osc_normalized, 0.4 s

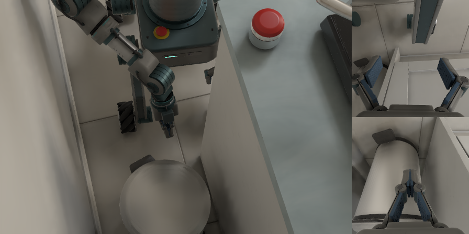R 383 -72 298, 37 7 -93, -17 99 0, 0. L 244 123 321, 0 0 -100, 0 100 0, 96. Base. Camera 963 -153 1910, -36 6 -93, 14 99 1

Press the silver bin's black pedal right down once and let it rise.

[-0.001, 0.002, 0.001, -0.003, 0.000, 0.000, 1.00, -0.001, 0.002, 0.000, -0.004, 0.000, 0.000, -1.00, 0.060, 0.058, 0.086]
